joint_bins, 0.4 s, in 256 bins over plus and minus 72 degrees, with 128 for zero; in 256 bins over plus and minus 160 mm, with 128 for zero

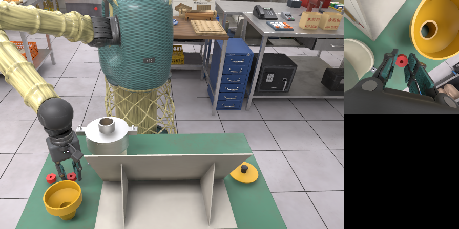R joints 127 52 38 97 -69 -68 19, 761 -413 76, 0 0 -100, 21 -98 0, 27. Torso joints 528. Camera 1412 -339 728, -76 30 -57, 34 94 5

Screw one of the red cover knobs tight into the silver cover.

134 132 136 131 128 116 72 0 128
